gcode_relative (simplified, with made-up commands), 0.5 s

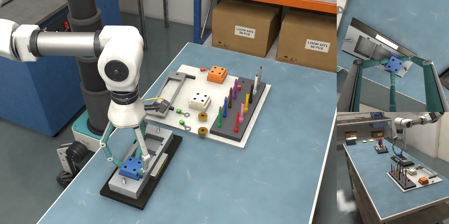R 494 -477 64, 1 -6 -100, 5 -100 6, 41, tips 0 -21 198, 26 15 199, -26 15 199. Base. Camera 868 -935 754, -37 64 -67, 89 46 -5

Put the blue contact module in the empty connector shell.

G91 G1 X0.1 Y0.1 Z-4.3 A0.0 B0.0 C0.0 S39.0
M100 (thumb) 0.0 -4.2 0.4
M100 (index) 27.1 5.2 7.1
M100 (middle) -27.1 5.3 8.0
